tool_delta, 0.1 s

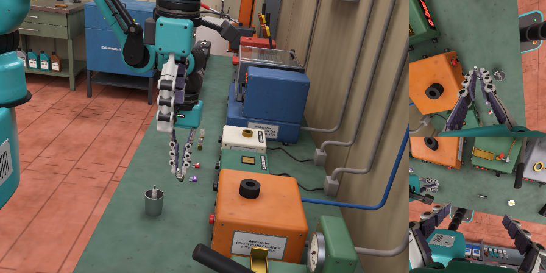R -30 256 605, 0 100 0, -8 0 -100, 116. L -14 476 827, 2 100 -5, -99 2 13, 10. Camera 693, 4 43 90, 100 -10 0

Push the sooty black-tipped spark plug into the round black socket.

R500500500500500500500 L497486470501525497490
